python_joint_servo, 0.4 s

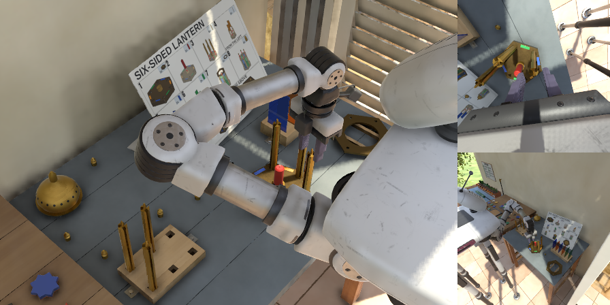R joints -26 108 77 135 68 87 -4, 469 -231 195, 0 0 -100, -96 27 0, 36. Torso joints 628. Base. Camera 74 600 1123, 41 -56 -72, -80 -60 1
arm.servo_j([-0.456, 1.881, 1.340, 2.348, 1.192, 1.510, -0.068])
arm.gripper.move(0.036)
torso.move(0.628)
base.move(0.000, 0.000, 0.000)

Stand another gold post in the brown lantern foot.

arm.servo_j([-0.673, 1.869, 1.217, 2.337, 1.117, 1.604, 0.035])
